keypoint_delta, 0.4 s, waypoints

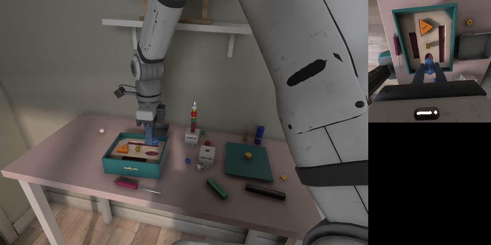R -90 368 533, 0 100 0, 11 0 99, 26. Base. Camera 468, 2 50 87, 100 -4 0

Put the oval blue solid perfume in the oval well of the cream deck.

R500510499500501506499501497 B500500500
